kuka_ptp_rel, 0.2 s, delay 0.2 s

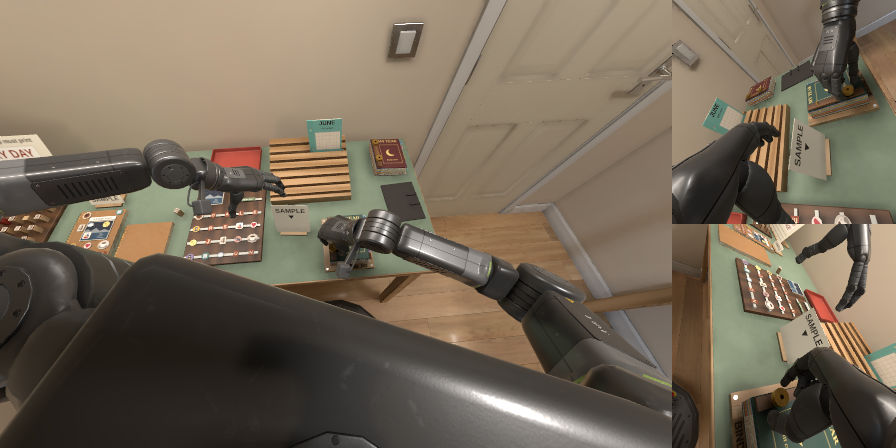R joints 43 18 -82 111 36 -62 17, 280 98 78, -1 0 -100, 31 95 0, 21, tips 15 22 124, 15 72 125, 6 43 73, -10 41 64, -21 39 57. L joints 95 94 -121 128 79 -33 -10, 307 315 163, 0 0 -100, -73 68 0, 96, tips 15 23 117, 21 -117 118, 4 -118 119, -13 -118 115, -28 -115 94. Torso joints 397. Base. Head 17 62. Camera 52 21 670, 45 14 -88, 29 -96 0

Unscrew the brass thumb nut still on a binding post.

R: PTP_REL {A1 -4.17, A2 -4.16, A3 0.73, A4 -0.62, A5 -10.21, A6 -10.09, A7 11.85}
R: GRIP(15.6)
R: SET_thumb({thumb_x 0.2, thumb_y 5.2, thumb_z 0.0})
R: SET_index({index_x 0.1, index_y -4.6, index_z 0.0})
R: SET_little({little_x 0.0, little_y 0.2, little_z 1.0})
L: PTP_REL {A1 0.08, A2 -0.04, A3 0.09, A4 0.09, A5 -0.06, A6 -0.18, A7 0.20}
